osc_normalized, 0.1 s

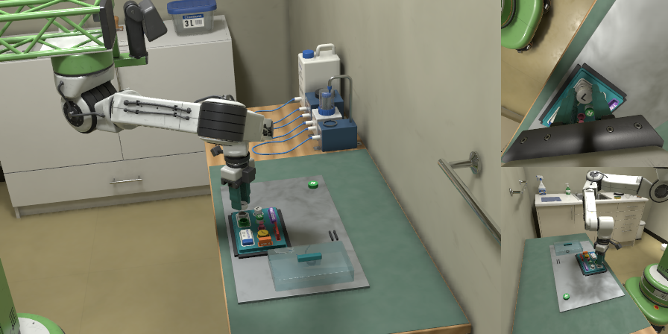R 672 75 873, 0 0 -100, 67 74 0, 29. Base. Camera 598 -1555 1861, 6 88 -47, 99 -10 -7

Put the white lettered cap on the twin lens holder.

[0.001, 0.000, -0.027, 0.000, 0.000, 0.000, 0.48, 0.000, 0.000, 0.000]
